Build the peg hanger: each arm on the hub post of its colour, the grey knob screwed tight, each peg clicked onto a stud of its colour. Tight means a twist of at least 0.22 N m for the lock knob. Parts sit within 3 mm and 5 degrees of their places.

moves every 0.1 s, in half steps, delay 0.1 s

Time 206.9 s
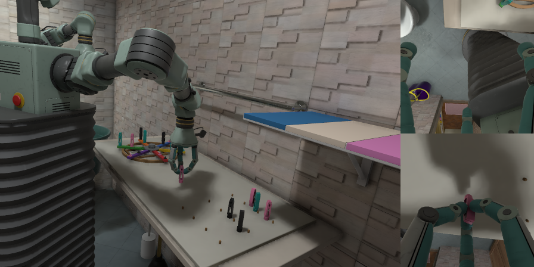C514 R491589469501600499531499405007t500492645i512506646m488506646e476501407 L373530558500600500593500464142t500582647i571459647m429459647e316491593

R447484640500470500500e593556607
R455478640500472500500e590564620
R464474642500472500500
R468470643500472500500
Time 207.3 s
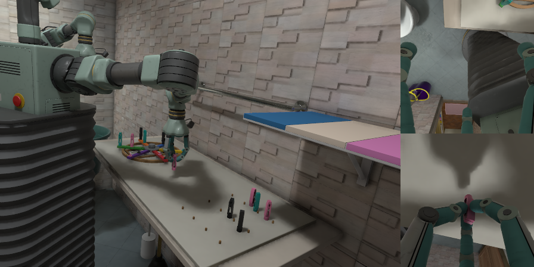C514 R484587488502600499544498410007t500492645i512506646m488506646e487507419 L373530559500600500593500464142t500582647i571459647m429459647e316491593

R472466644500472500500
R474464644500474500500e555580655
R476464643500474500500
R476462643500474498500i476490485m526490483
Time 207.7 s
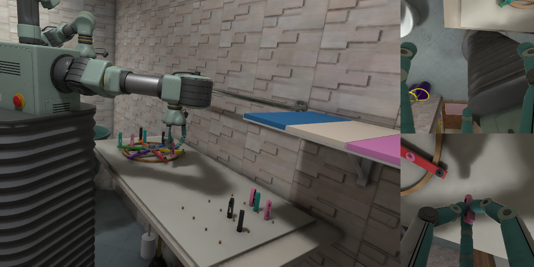C514 R480582511502600499557498418007t500492645i512506646m488506646e498520442 L373530559500600500593500464142t500582647i571459647m429459647e316491593

R476464643500472498500
R477464645500472498500
R477464645500474498500
R476462643500474500500
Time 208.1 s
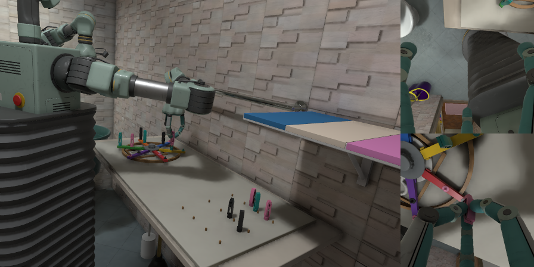C514 R477577534502600498569497428007t500492645i512506646m488506646e502528468 L373530559500600500593500464142t500582647i571459647m429459647e316491593

R476462643500474500500
R476462643500472500500
R476464643501472498500i475491484
R476466643501474498500
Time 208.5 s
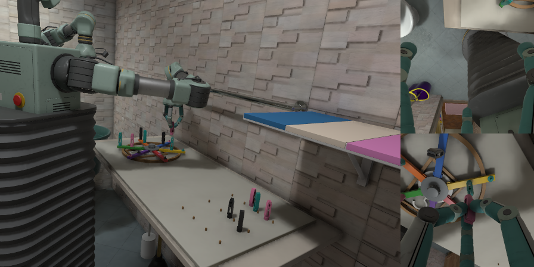C514 R474572558502600498579497438007t500492645i512506646m488506646e499526492 L373530559500600500593500464142t500582647i571459647m429459647e316491593

R477472639501474498500
R480494624500478498500
R483524603500480498500
R488562571
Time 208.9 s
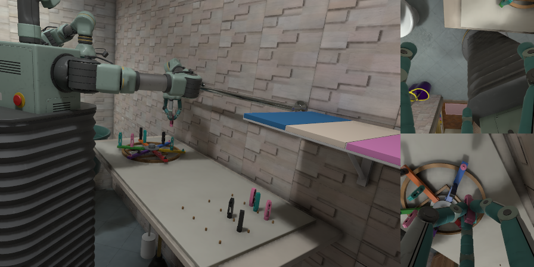C514 R471570582503600498587496451007t500493645i512507646m488506646e488521516 L373530559500600500593500464142t500582647i571459647m429459647e316491593

R493590541502492500500
R495592515t500513492m527490483e485564514
R497574503e491556504
R498544499e493538504
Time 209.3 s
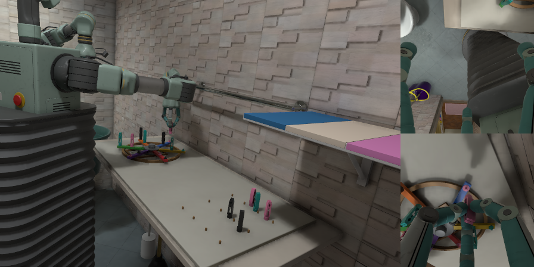C514 R470582587503600498589496454007t500493645i512507646m488507646e485527520 L373530559500600500593500464142t500582647i571459647m429459647e316491593

R498520499
hold
hold
hold
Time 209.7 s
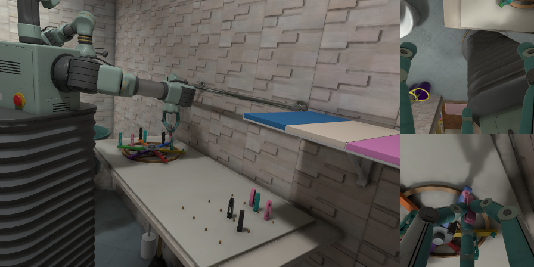C514 R470586587503600499589497454007t500493645i512507646m488507646e485532519 L373530559500600500593500464142t500582647i571459647m429459647e316491593

hold
R495502497498500500500
R493506497499500502500
R491508498
R494508499499500502500t500512493i474491483m527490482
R496508499
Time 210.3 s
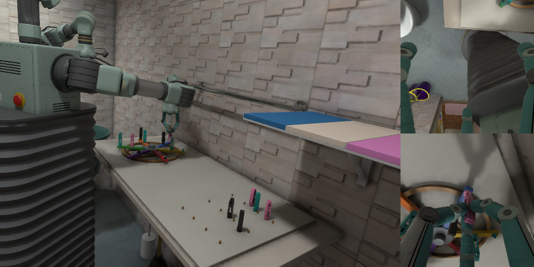C514 R469588587502600498589497454007t500493645i512507646m488507646e485533520 L373530559500600500593500464142t500582647i571459647m429459647e316491593

R498510499
R498514499
R498516499
R498526499
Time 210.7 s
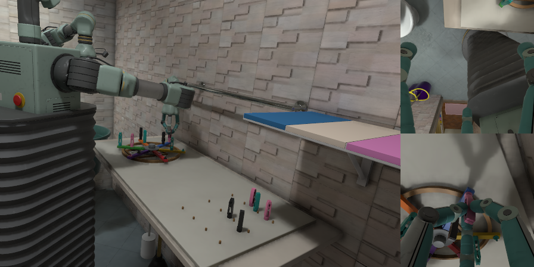C514 R469589587502600497589497454007t500493645i511507646m488507646e484534520 L373530559500600500593500464142t500582647i571459647m429459647e316491593

R497534497
R497534497
Rt500515491i478487485m524487484
hold
